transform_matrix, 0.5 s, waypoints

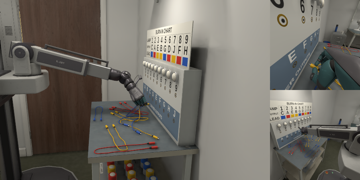R 739 -179 89, 56 -5 -83, -8 -100 1, 0, tips 18 39 104, 19 58 104, 7 33 70, -8 29 64, -17 31 56. Base. Camera 357 -1294 469, 26 94 -23, 97 -26 2
matrix: 0.828 -0.075 0.556 0.739 -0.058 -0.997 -0.049 -0.179 0.558 0.008 -0.830 0.089; gripper: 0.000; thumb: 0.018 0.039 0.104; index: 0.019 0.058 0.104; middle: 0.007 0.033 0.070; ring: -0.008 0.029 0.064; little: -0.017 0.031 0.056
base: 0.000 0.000 0.000

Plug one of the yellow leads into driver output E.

matrix: 0.823 -0.049 0.566 0.766 -0.039 -0.999 -0.030 -0.165 0.567 0.002 -0.824 0.094; thumb: 0.020 0.049 0.097; index: 0.021 0.051 0.100; ring: -0.009 0.029 0.063; little: -0.016 0.031 0.056
